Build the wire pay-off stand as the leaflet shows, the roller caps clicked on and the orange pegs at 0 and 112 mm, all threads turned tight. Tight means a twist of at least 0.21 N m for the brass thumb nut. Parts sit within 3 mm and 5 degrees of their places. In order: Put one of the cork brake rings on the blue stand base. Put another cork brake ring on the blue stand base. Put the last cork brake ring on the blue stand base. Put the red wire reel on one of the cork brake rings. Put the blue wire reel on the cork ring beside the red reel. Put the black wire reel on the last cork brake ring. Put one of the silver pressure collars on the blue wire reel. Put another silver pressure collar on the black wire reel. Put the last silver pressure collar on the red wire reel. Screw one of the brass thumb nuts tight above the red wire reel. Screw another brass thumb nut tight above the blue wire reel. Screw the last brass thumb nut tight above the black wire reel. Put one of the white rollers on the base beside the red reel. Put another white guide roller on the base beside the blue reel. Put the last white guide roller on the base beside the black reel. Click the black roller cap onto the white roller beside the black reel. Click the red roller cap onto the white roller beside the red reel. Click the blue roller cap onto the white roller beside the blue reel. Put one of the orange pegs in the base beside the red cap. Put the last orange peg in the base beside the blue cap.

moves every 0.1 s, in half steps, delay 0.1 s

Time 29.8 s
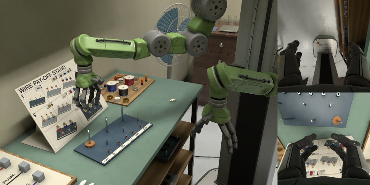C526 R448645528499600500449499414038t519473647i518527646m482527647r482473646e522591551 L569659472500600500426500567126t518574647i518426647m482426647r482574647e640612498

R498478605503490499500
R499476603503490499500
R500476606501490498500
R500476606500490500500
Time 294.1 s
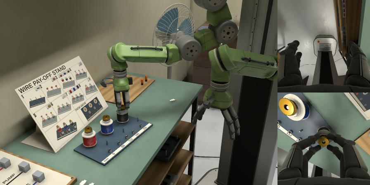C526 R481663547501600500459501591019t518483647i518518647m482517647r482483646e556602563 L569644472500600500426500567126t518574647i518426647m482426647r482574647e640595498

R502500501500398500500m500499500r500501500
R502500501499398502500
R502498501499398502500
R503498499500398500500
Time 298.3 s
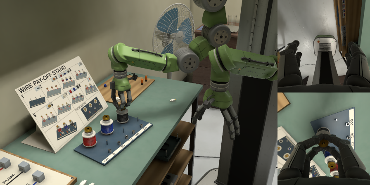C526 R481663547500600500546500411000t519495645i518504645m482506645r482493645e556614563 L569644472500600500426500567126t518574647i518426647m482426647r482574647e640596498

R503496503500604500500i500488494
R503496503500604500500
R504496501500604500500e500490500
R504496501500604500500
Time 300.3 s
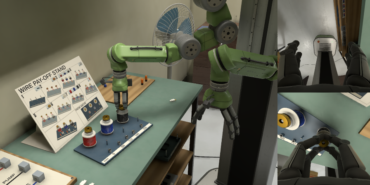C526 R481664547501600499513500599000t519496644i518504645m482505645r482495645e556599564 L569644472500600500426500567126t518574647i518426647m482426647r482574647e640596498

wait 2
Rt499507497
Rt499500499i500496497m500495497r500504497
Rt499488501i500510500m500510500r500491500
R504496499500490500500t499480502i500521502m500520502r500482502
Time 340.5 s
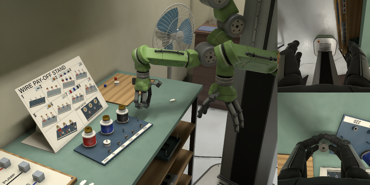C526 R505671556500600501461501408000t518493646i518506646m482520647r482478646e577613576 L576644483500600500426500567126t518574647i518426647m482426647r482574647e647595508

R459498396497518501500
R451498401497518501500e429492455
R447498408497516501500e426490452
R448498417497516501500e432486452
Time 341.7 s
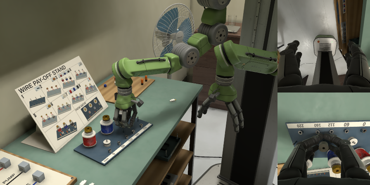C526 R487671521500600500442500419000t518493646i518506646m482520647r482478646e554609560 L576644483500600500426500567126t518574647i518426647m482426647r482574647e647596508

hold
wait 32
R499502502
R497506503
R499510502
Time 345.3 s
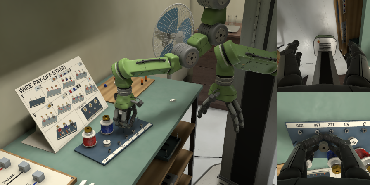C526 R487672521500600500442500419000t518493646i518506646m482520647r482478646e553609560 L576644483500600500426500567126t518574647i518426647m482426647r482574647e647596508

R502512501
R502512501
R501512503500500500500
R499514502493500489500
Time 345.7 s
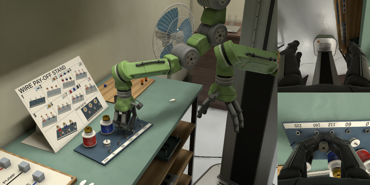C526 R487675521501600500442500419000t518493646i518506646m482520647r482478646e553610560 L576644483500600500426500567126t518574647i518426647m482426647r482574647e647596508

R497514501487500481500
R499512504486500480500
R499510502486500485500
R499508502488500485500
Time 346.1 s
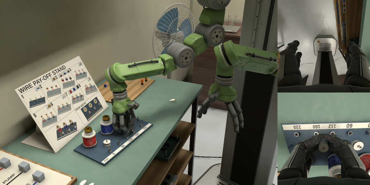C526 R486678521514599490442500419000t518493646i518506646m482520647r482478646e547608561 L575644483500600500426500567126t518574647i518426647m482426647r482574647e647596508

R499506502490500486500
R501502503
hold
hold
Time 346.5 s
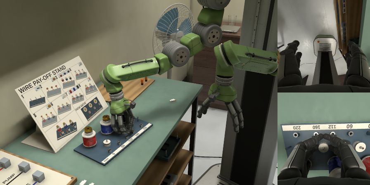C526 R486679522520597486442500419000t518493646i518506646m482520646r482478646e544607561 L575644483500600500426500567126t518574647i518426647m482426647r482574647e647596508

R502498501
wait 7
Rt500500499i500498499m500496499r500504499
Rt500493500i500507500m500500499r500501499
Rt500484501i500517501m500505500r500497500
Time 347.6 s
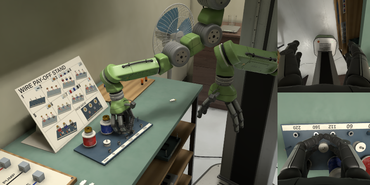C526 R486679522520597486442500419000t518492646i518506646m482520646r482478646e544607561 L576644483500600500426500567126t518574647i518426647m482426647r482574647e647596508

R502496501t500482501i500521501m500507500r500495500
Rm500507500r500495500
Rt500493500m500504500
hold
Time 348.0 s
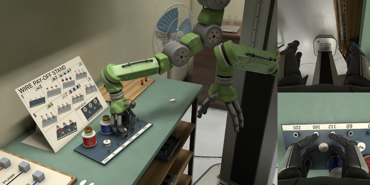C526 R486679522520597486442500419036t518474647i518525647m482527646r482473646e544607561 L576644483500600500426500567126t518574647i518426647m482426647r482574647e647596508

hold
R502494501
R502484501
R504476501501500503500
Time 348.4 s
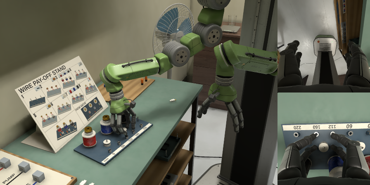C526 R486678522520597486442500419039t518472647i518527647m482528646r482472646e544607561 L576644483500600500426500567126t518574647i518426647m482426647r482574647e647596508

R509468505509500511500
R514464509514500520500
R514464509516500522500
R521470524514500520500
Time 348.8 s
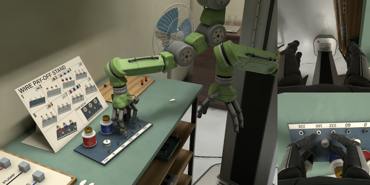C526 R487671523510599493441500419039t518472647i518527647m482528646r482472646e549607562 L575644483500600500426500567126t518574647i518426647m482426647r482574647e647596508

R539480553512500515500
R553492579508500509500
R559500594
R552504602502500501500
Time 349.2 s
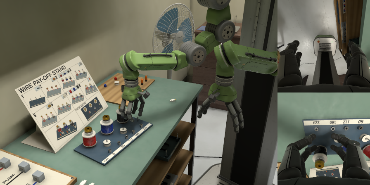C526 R495668536500600499442499419039t518472647i518527647m482528646r482472646e563610568 L576644483500600500426500567126t518574647i518426647m482426647r482574647e647596508

R542506607e559516537 Le500498500
R529506609 L502500501
R515508613
R500508614
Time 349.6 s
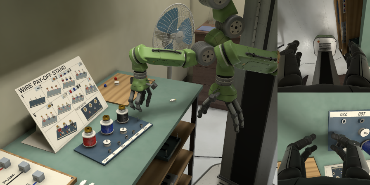C526 R503669559499600500442499419039t518472647i518527647m482528646r482472646e577612577 L576644483500600500426500567126t518574647i518426647m482426647r482574647e647596508

R485506613
R473506611
R465506611
R459506609
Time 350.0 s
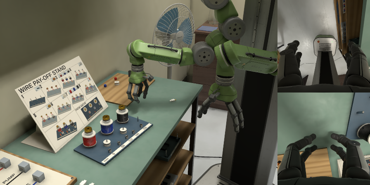C526 R499670583500600499442499419039t518472647i518527647m482528646r482472646e577614579 L576644483500600500426500567126t518574647i518426647m482426647r482574647e647596508

R458504606
R458504606
R458504606
R457504608
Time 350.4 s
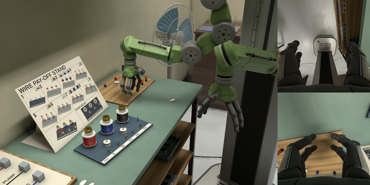C526 R489671605500600499442500419039t518472647i518527647m482528646r482472646e565614584 L576644483500600500426500567126t518574647i518426647m482426647r482574647e647596508

R457504608
R457502608
R458502606
R459502602
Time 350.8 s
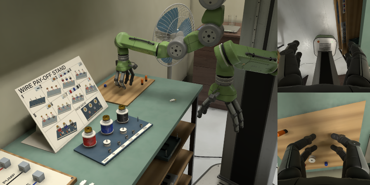C526 R479673631501600499442500419039t518472647i518527647m482528646r482472646e547609597 L576644483500600500426500567126t518574647i518426647m482426647r482574647e647596508

R464502593
R471500579
R480500554
R489498532
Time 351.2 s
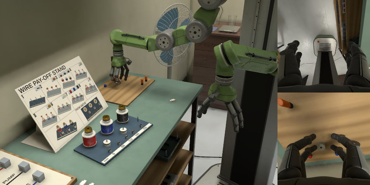C526 R472674646501600500442500419039t518472647i518527647m482528646r482472646e539604606 L575644483500600500426500567126t518574647i518426647m482426647r482574647e647596508

hold
hold
R502498501
hold
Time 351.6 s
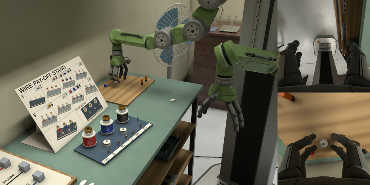C526 R471673649500600500442500419039t518472647i518527647m482528646r482472646e536602608 L576644483500600500426500567126t518574647i518426647m482426647r482574647e647596508

hold
hold
R501514503
R500528506
R501528504
